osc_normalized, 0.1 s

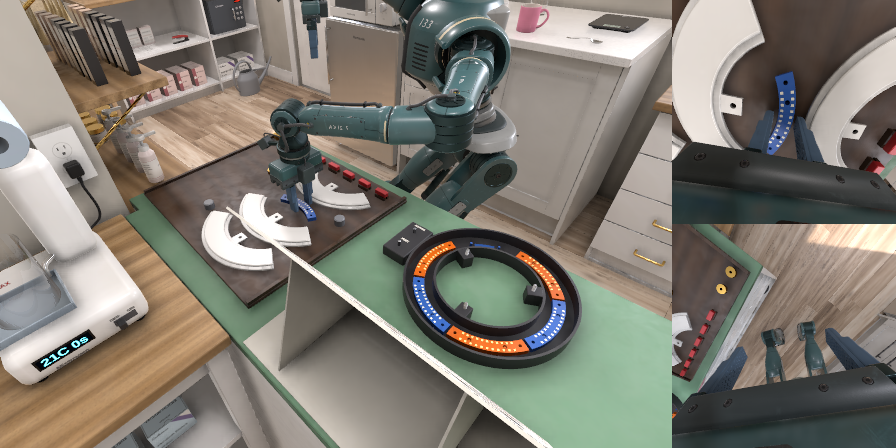R 415 -28 233, 0 0 -100, 0 -100 0, 110. L 463 423 23, 0 0 -100, -77 -64 0, 30. Base. Camera 380 1133 559, 1 -76 -65, -100 4 -5

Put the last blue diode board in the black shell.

[0.000, 0.000, 0.000, 0.000, 0.000, 0.000, -1.00, 0.000, 0.000, -0.003, 0.000, 0.000, 0.000, 0.82, 0.000, 0.000, 0.000]
